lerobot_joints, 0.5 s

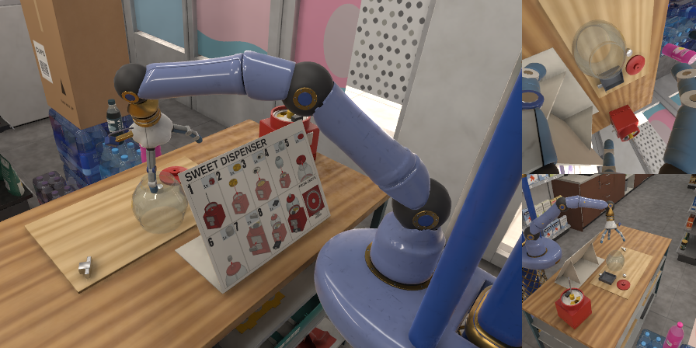R joints -34 44 0 57 -26 79 89, 609 239 242, 26 -35 -90, 58 -69 43, 142, tips 0 -96 138, 83 48 138, -83 48 138. Torso joints 574. Base. Camera -115 710 766, 54 -63 -56, -74 -68 5
{"j1.pos": -33.9, "j2.pos": 43.6, "j3.pos": 0.2, "j4.pos": 57.1, "j5.pos": -26.4, "j6.pos": 79.1, "j7.pos": 89.3, "grip.pos": 100, "thumb_x.pos": 0.0, "thumb_y.pos": -96.1, "thumb_z.pos": 138.2, "index_x.pos": 82.8, "index_y.pos": 47.7, "index_z.pos": 138.4, "middle_x.pos": -83.1, "middle_y.pos": 47.7, "middle_z.pos": 137.6, "t1.pos": 574.0, "forward.pos": 0.0, "left.pos": 0.0, "turn_left.pos": 0.0}

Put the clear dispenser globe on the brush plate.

{"j1.pos": -37.6, "j2.pos": 53.3, "j3.pos": 0.0, "j4.pos": 51.5, "j5.pos": -28.7, "j6.pos": 78.0, "j7.pos": 99.1, "grip.pos": 100, "thumb_x.pos": 0.0, "thumb_y.pos": -96.3, "thumb_z.pos": 138.1, "index_x.pos": 83.1, "index_y.pos": 47.8, "index_z.pos": 138.2, "middle_x.pos": -82.8, "middle_y.pos": 48.4, "middle_z.pos": 137.9, "t1.pos": 573.6, "forward.pos": 0.0, "left.pos": -0.1, "turn_left.pos": 0.0}
